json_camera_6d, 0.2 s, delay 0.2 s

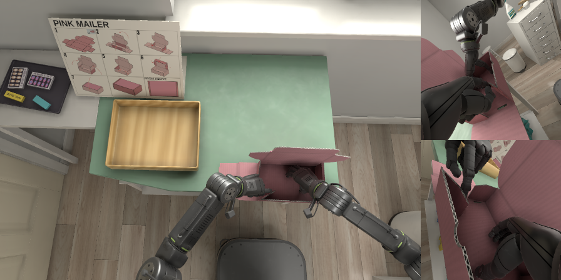R 297 152 1032, 0 28 96, -53 -81 24, 54, tips 11 5 104, 18 73 105, 4 71 105, -11 74 102, -23 74 92. L 148 173 993, 11 25 96, -98 19 6, 0, tips 28 -65 79, 23 -93 101, 5 -34 54, -8 -32 49, -18 -31 46. Base. Camera 1829, 0 -28 -96
{"right": {"position": [0.297, 0.152, 1.032], "rotation": [-0.847, 0.509, -0.153, -0.531, -0.814, 0.236], "gripper": 0.054, "thumb": [0.011, 0.005, 0.104], "index": [0.018, 0.073, 0.105], "middle": [0.004, 0.071, 0.105], "ring": [-0.011, 0.074, 0.102], "little": [-0.023, 0.074, 0.092]}, "left": {"position": [0.148, 0.173, 0.993], "rotation": [0.172, 0.948, -0.269, -0.979, 0.194, 0.056], "gripper": 0.000, "thumb": [0.028, -0.065, 0.079], "index": [0.023, -0.093, 0.101], "middle": [0.005, -0.034, 0.054], "ring": [-0.008, -0.032, 0.049], "little": [-0.018, -0.031, 0.046]}, "base": [0.000, 0.000, 0.000]}

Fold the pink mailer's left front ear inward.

{"right": {"position": [0.299, 0.156, 1.043], "rotation": [-0.848, 0.507, -0.154, -0.530, -0.816, 0.232], "gripper": 0.053, "thumb": [0.013, 0.007, 0.105], "index": [0.018, 0.073, 0.105], "middle": [0.004, 0.073, 0.106], "ring": [-0.011, 0.074, 0.102], "little": [-0.023, 0.075, 0.091]}, "left": {"position": [0.154, 0.176, 0.990], "rotation": [0.094, 0.955, -0.282, -0.991, 0.116, 0.062], "gripper": 0.000, "thumb": [0.028, -0.065, 0.080], "index": [0.025, -0.094, 0.101], "middle": [0.005, -0.034, 0.054], "ring": [-0.009, -0.032, 0.050], "little": [-0.018, -0.031, 0.046]}, "base": [0.000, 0.000, 0.000]}
